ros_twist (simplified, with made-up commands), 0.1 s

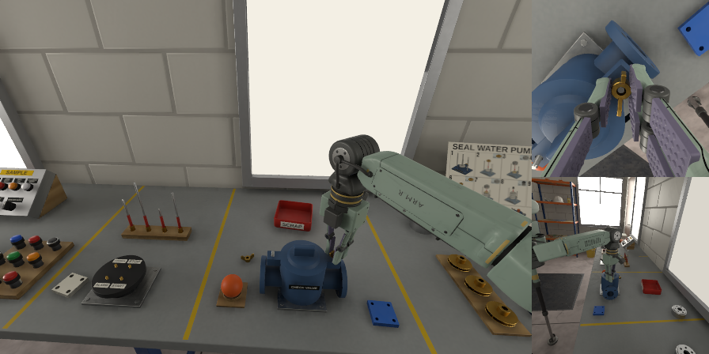R 676 -132 941, 0 0 -100, -71 -71 0, 16. Base. Camera 247 6 1368, 88 6 -48, 6 -100 0

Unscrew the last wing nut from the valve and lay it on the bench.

twist: {linear: {x: 0.006, y: -0.015, z: 0.115}, angular: {x: 0.00, y: 0.01, z: 0.13}}
gripper: {position: 0.015}
cmd_vel: {linear: {x: 0.000, y: 0.000}, angular: {z: 0.00}}
